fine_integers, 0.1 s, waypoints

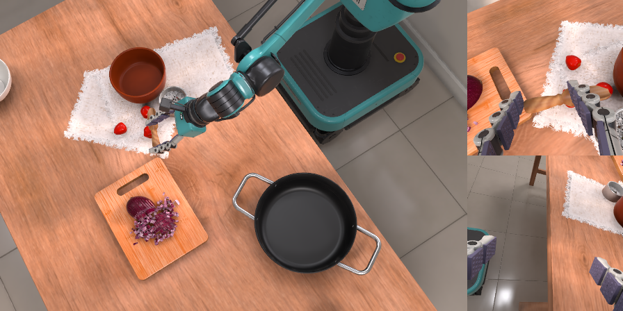R 471 -220 138, 20 73 -65, 98 -15 13, 116. L 884 199 96, 66 -33 -68, -39 -92 7, 61. Camera 914 722 1315, -13 -29 -95, -85 53 -4
47126,-21965,13825,-18529,-16893,-9736,11600,88394,19864,9603,26446,-4918,11385,6057

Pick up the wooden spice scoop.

47139,-21950,13847,-18538,-16909,-9736,11598,83737,25136,6479,26671,-4985,10796,5082
